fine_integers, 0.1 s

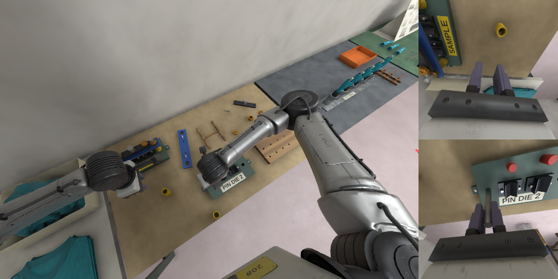R 321 -83 121, 1 0 -100, 11 -99 0, 15. L 400 161 196, 0 0 -100, -100 -1 0, 25. Base. Head -24 62. Camera 218 -26 700, 42 -19 -89, -41 -91 0
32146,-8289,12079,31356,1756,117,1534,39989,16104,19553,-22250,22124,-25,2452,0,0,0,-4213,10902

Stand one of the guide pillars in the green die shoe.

32147,-8291,11879,31356,1744,142,3434,39984,16111,19566,-22249,22124,-23,2452,1,-5,-1,-4211,10902
